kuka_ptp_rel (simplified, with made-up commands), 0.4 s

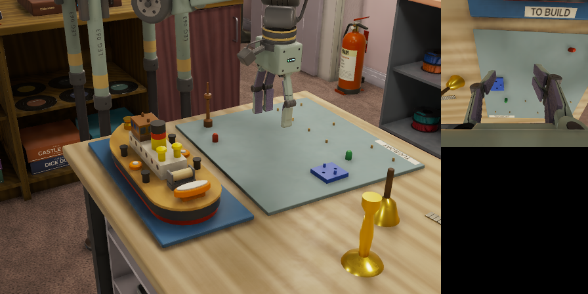R joints -40 103 86 82 77 96 49, 797 -29 148, -1 -1 -100, -100 4 1, 71. Torso joints 584. Base. Camera 1593 -656 587, -75 47 -46, 53 85 0

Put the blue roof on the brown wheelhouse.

PTP_REL {A1 0.91, A2 -4.25, A3 4.13, A4 -12.03, A5 4.38, A6 -2.72, A7 11.56}
